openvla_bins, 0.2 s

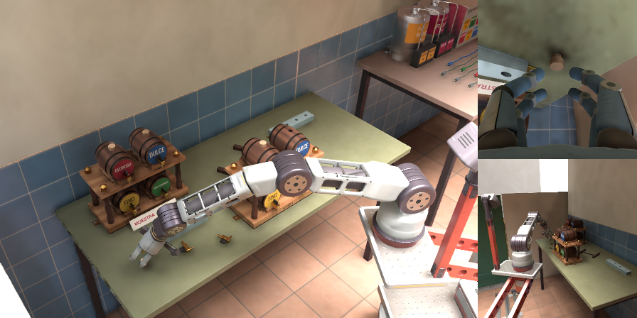R -323 315 1629, -49 54 68, -36 59 -73, 35, tips 19 -26 146, 18 26 146, -18 26 146, -18 -26 146. Base. Camera 1329, 0 -78 -63

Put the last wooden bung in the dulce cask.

128 128 128 128 128 128 72 128 128 128 128 128 128 128 128 128 128 128 128 128 128 128
